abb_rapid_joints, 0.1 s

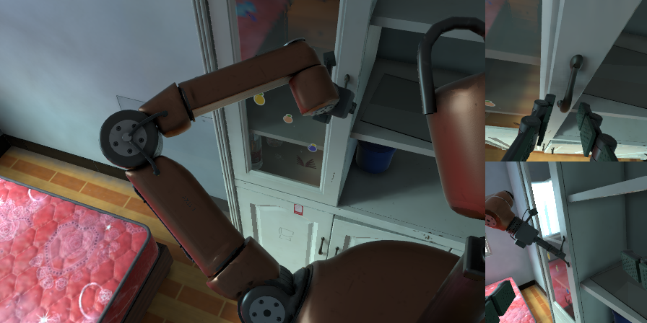R joints 41 49 17 141 -92 69 13, 363 -86 1579, 53 85 -7, 85 -52 11, 138. L joints -46 127 74 115 -85 61 47, 516 244 1478, 69 -9 -72, -14 -99 0, 34. Torso joints 633. Camera -264 126 2228, 56 29 -78, 37 -92 -8
T_ROB_R: MoveAbsJ [40.9,49.2,17.4,140.9,-91.9,68.6,13.2], vmax, fine, tool0;
T_ROB_R: g_MoveTo 138.0;
T_ROB_L: MoveAbsJ [-46.4,126.8,73.8,114.5,-85.0,61.4,46.7], vmax, fine, tool0;
T_ROB_L: g_MoveTo 34.4;
Set_torso [632.9];

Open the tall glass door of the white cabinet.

T_ROB_L: MoveAbsJ [-47.0,127.4,72.9,114.2,-85.8,60.0,47.0], vmax, fine, tool0;
